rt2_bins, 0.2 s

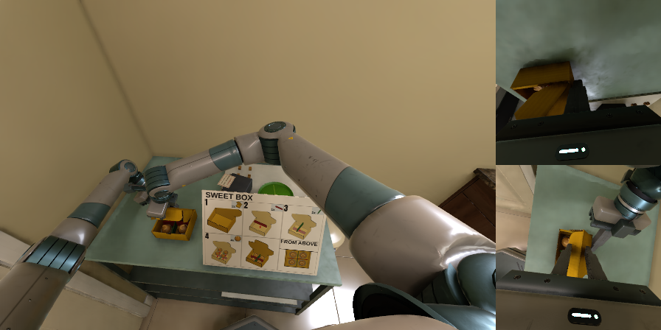R 605 155 140, 32 23 -92, 89 -40 21, 33. L 684 137 43, -22 -48 -85, 91 -41 0, 0. Base. Camera 135 -25 755, 68 -23 -69, -32 -95 0

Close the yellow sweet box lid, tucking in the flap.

0 122 131 122 123 116 128 191 128 128 128 128 128 128 255 128 128 128
